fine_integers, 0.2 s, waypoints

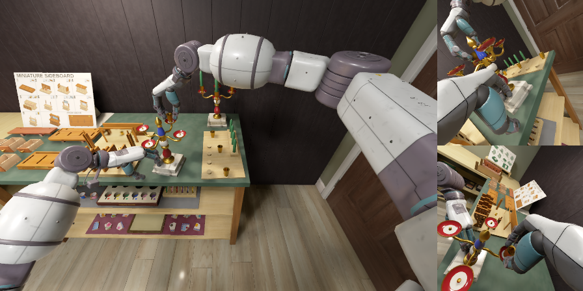R 856 -99 228, 1 0 -100, 71 71 0, 23, tips 21 36 153, 33 80 154, 8 80 155. L 770 40 43, 13 -34 -93, -30 88 -36, 61, tips 22 -17 153, 30 -99 155, 6 -99 154. Base. Head -24 40. Camera 217 -35 562, 71 -32 -64, -41 -91 0
85641,-9880,22797,11982,28965,-29,2330,2088,3612,15318,3321,8004,15422,821,7960,15469,76963,4024,4253,-4887,29779,-5513,6110,2154,-1729,15316,2968,-9886,15488,570,-9872,15427,0,0,0,-4220,6901

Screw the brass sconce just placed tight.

85932,-9859,22557,6988,30637,55,2334,2117,3584,15316,3364,7943,15417,918,7963,15469,76902,4092,2622,-4962,30115,-4965,4641,2153,-1669,15319,2965,-9871,15488,571,-8811,15429,-5,0,0,-4216,6902
